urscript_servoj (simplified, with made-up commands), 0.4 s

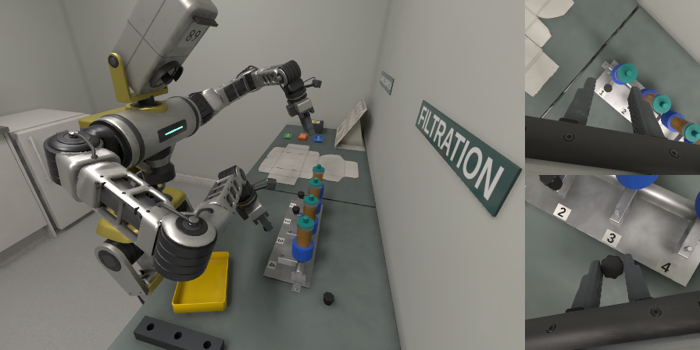R joints 75 17 -100 118 -137 72 68, 358 60 96, 37 33 -87, 66 -75 0, 26. L joints 129 69 -109 118 -94 94 76, 427 335 329, 36 21 -91, 50 -86 0, 41. Torso joints 418. Base. Camera 534 -532 594, -27 84 -46, 95 31 1
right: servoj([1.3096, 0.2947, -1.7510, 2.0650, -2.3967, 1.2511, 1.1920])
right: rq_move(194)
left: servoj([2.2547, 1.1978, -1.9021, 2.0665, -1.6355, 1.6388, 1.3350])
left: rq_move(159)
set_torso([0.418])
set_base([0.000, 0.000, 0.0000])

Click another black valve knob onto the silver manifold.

right: servoj([1.2945, 0.1155, -1.6717, 1.8186, -2.3829, 1.4067, 1.4000])
right: rq_move(227)
left: servoj([2.2558, 1.1967, -1.9011, 2.0656, -1.6341, 1.6396, 1.3348])
set_base([0.000, 0.000, 0.0001])
